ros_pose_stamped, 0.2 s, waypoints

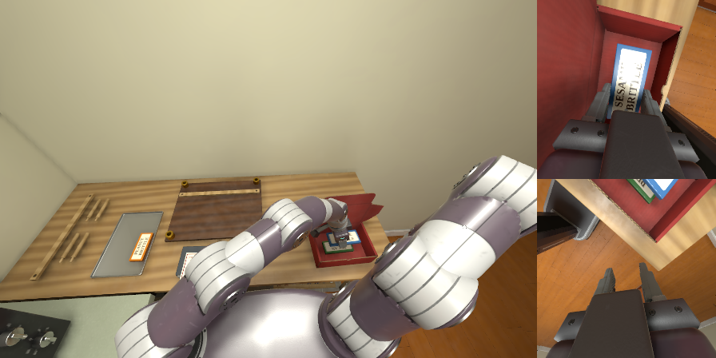R 209 -433 151, 0 0 -100, 77 -64 0, 45. L 353 -328 103, 1 -33 -94, -100 -2 0, 54. Base. Camera 20 -11 848, 67 -6 -74, -9 -100 0
right_pose: {position: {x: 0.2095, y: -0.4327, z: 0.1514}, orientation: {x: 0.905, y: 0.424, z: -0.001, w: 0.002}}
right_gripper: {position: 0.0450}
left_pose: {position: {x: 0.3528, y: -0.3278, z: 0.1027}, orientation: {x: 0.704, y: -0.690, z: 0.120, w: 0.118}}
left_gripper: {position: 0.0545}
base: {forward: 0.0000, left: 0.0000, turn_left: 0.000}

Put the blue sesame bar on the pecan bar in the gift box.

right_pose: {position: {x: 0.2094, y: -0.4327, z: 0.1514}, orientation: {x: 0.905, y: 0.424, z: -0.001, w: 0.002}}
left_pose: {position: {x: 0.3528, y: -0.3268, z: 0.0737}, orientation: {x: 0.701, y: -0.693, z: 0.122, w: 0.116}}
left_gripper: {position: 0.0495}
base: {forward: 0.0000, left: 0.0001, turn_left: 0.000}
